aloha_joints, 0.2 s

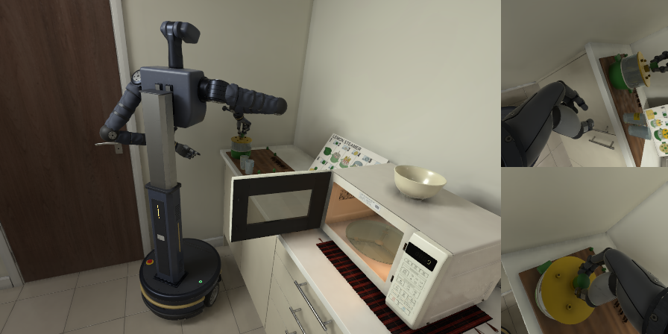R joints 71 55 -96 129 30 -82 97, 455 -205 170, 0 1 -100, 97 -26 0, 22, tips 15 27 124, 25 63 125, 8 65 125, -11 43 56, -22 42 51. L joints -40 18 -19 118 61 -31 39, 240 9 62, -1 -98 -18, -84 -9 53, 10, tips 15 -30 124, 15 -64 125, 6 -44 74, -10 -40 66, -22 -39 59. Torso joints 904. Base. Camera -1109 -837 701, 86 30 -41, 36 -93 6
[-0.699, 0.310, -0.330, 2.063, 1.067, -0.539, 0.680, 0.10, 0.015, -0.030, 0.124, 0.015, -0.064, 0.125, 0.006, -0.044, 0.074, -0.010, -0.040, 0.066, -0.022, -0.039, 0.059, 1.234, 0.968, -1.679, 2.256, 0.526, -1.440, 1.695, 0.22, 0.015, 0.027, 0.124, 0.025, 0.063, 0.125, 0.008, 0.065, 0.125, -0.011, 0.043, 0.056, -0.022, 0.042, 0.051, 0.904, 0.000, 0.000, 0.000]

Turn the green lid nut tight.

[-0.697, 0.310, -0.332, 2.058, 1.070, -0.538, 0.678, 0.10, 0.015, -0.029, 0.125, 0.015, -0.064, 0.125, 0.006, -0.044, 0.074, -0.010, -0.040, 0.065, -0.021, -0.038, 0.059, 1.197, 0.829, -1.627, 2.192, 0.594, -1.746, 2.019, 0.07, 0.022, 0.064, 0.107, 0.022, 0.046, 0.118, 0.005, 0.044, 0.116, -0.011, 0.043, 0.055, -0.021, 0.041, 0.051, 0.905, 0.000, 0.000, 0.000]
